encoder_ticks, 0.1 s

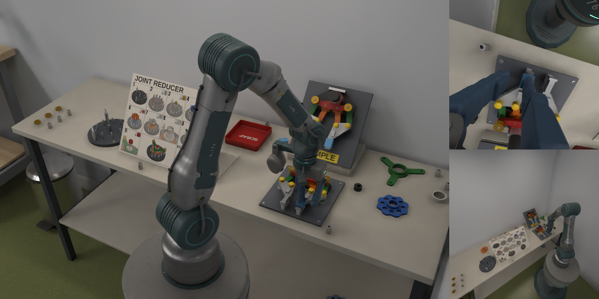R joints 14 15 129 0 34 -25, 416 -97 917, 1 0 -100, -19 98 0, 28. Torso joints 143. Base. Camera -533 -677 1911, 59 56 -59, 66 -75 -5
2208,2224,3521,2048,2440,1763,28,143,0,0,2048

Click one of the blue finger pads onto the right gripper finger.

2206,2239,3523,2044,2425,1769,28,143,0,0,2048
